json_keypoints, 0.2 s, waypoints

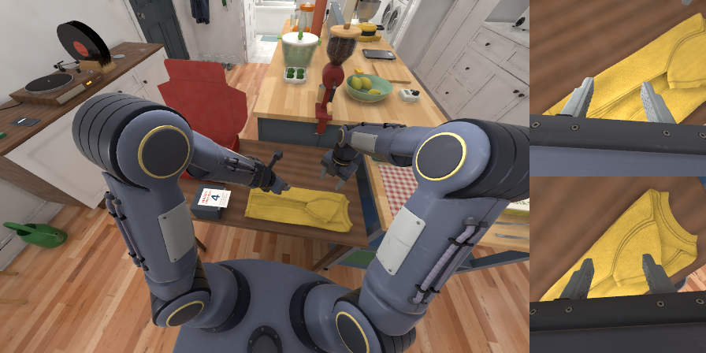R 486 -184 126, 0 0 -100, -65 -76 0, 62. L 454 6 121, 48 -40 -78, -63 -77 0, 60. Base. Camera 47 11 688, 60 9 -80, 15 -99 0
{"right": {"points": [485.7, -183.9, 246.1, 512.5, -152.7, 126.3, 459.7, -214.8, 126.0]}, "left": {"points": [396.1, 54.1, 214.6, 428.9, -24.6, 121.2, 479.4, 37.1, 121.0]}, "base": [0.0, 0.0, 0.000]}

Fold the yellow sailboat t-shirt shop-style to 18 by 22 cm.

{"right": {"points": [485.7, -183.9, 246.4, 512.6, -152.7, 126.6, 459.8, -214.8, 126.3]}, "left": {"points": [378.9, 67.4, 217.7, 421.6, -2.4, 121.3, 455.4, 69.7, 117.0]}, "base": [0.1, -0.2, 0.000]}
